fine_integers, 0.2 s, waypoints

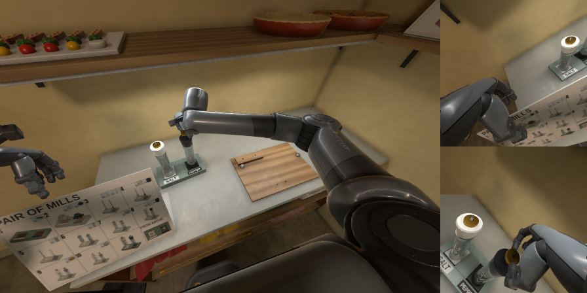R 632 -9 254, 1 0 -100, 93 36 1, 13, tips 17 25 108, 26 66 109, 6 44 65, -13 42 58. L 434 356 337, -34 -9 -94, -90 -26 35, 59, tips 17 -9 124, 27 -85 125, 6 -85 125, -16 -85 121. Base. Head -16 47. Camera 127 -22 685, 66 -19 -73, -28 -96 0
63214,-924,25407,17761,25838,71,1348,1725,2504,10752,2569,6588,10891,560,4415,6546,-1344,4191,5805,43352,35606,33664,22734,-17133,-3198,5942,1657,-878,12386,2699,-8451,12480,560,-8489,12465,-1601,-8501,12068,0,0,0,-2797,8202

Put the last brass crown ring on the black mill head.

63214,-924,24807,17761,25836,77,0,1752,2677,10640,2567,6070,10684,560,4412,6585,-1322,4113,5867,43390,35519,33667,22735,-17135,-3198,5910,1665,-854,12384,2706,-8470,12481,560,-8509,12468,-1612,-8519,12069,12,-2,-2,-2793,8201
